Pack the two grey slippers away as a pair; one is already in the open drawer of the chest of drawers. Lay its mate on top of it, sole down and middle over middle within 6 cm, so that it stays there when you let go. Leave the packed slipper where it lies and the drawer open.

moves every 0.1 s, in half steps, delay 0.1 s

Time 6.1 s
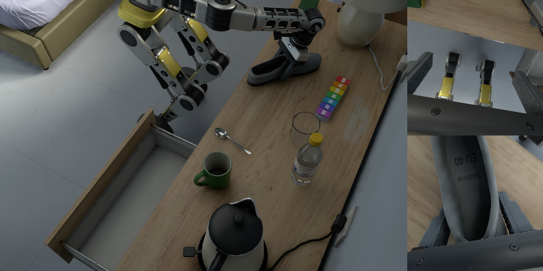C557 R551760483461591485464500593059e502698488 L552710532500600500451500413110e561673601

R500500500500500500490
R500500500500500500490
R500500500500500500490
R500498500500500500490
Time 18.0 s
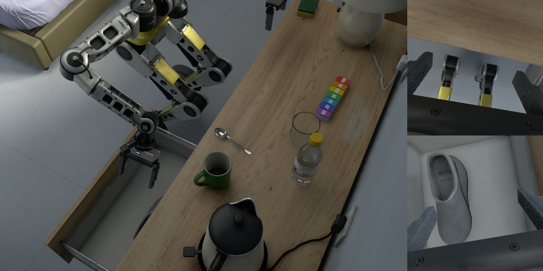C557 R428805405473580447411500545110e388726466 L552742532500600500451500413110e561705601

hold
hold
hold
hold
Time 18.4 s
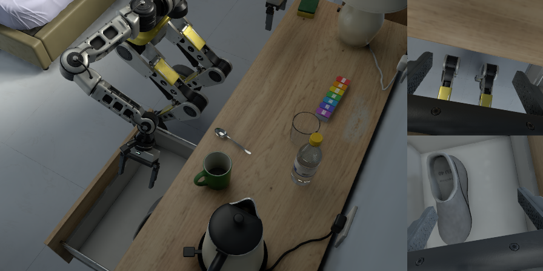C557 R428805405473580447411500545110e388726466 L552742532500600500451500413110e561705601

done
